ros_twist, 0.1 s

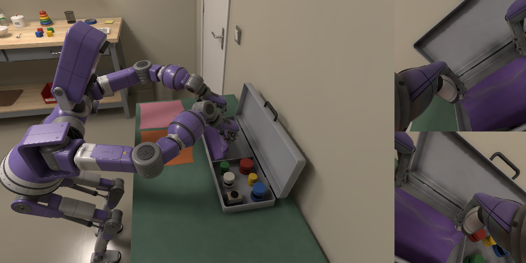R 732 -87 896, 9 0 -100, 100 0 9, 0, tips 16 39 123, 23 47 125, 7 46 125, -10 43 56. L 731 94 896, 9 0 -100, -100 0 -9, 0, tips 16 -39 124, 24 -50 126, 6 -50 124, -10 -43 56. Base. Camera 456 -856 1613, 13 76 -64, 99 -17 0

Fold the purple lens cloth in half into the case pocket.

right_twist: {linear: {x: 0.020, y: -0.003, z: -0.020}, angular: {x: 0.00, y: 0.00, z: 0.00}}
right_gripper: {position: 0.000}
right_thumb: {thumb_x: 0.000, thumb_y: 0.000, thumb_z: 0.000}
right_index: {index_x: 0.000, index_y: 0.000, index_z: 0.000}
right_middle: {middle_x: 0.000, middle_y: 0.000, middle_z: 0.000}
right_ring: {ring_x: 0.000, ring_y: 0.000, ring_z: 0.000}
left_twist: {linear: {x: 0.020, y: -0.003, z: -0.020}, angular: {x: 0.00, y: 0.00, z: 0.00}}
left_gripper: {position: 0.000}
left_thumb: {thumb_x: 0.000, thumb_y: 0.000, thumb_z: 0.000}
left_index: {index_x: 0.000, index_y: 0.000, index_z: 0.000}
left_middle: {middle_x: 0.000, middle_y: 0.000, middle_z: 0.000}
left_ring: {ring_x: 0.000, ring_y: 0.000, ring_z: 0.000}
cmd_vel: {linear: {x: 0.000, y: 0.000}, angular: {z: 0.00}}
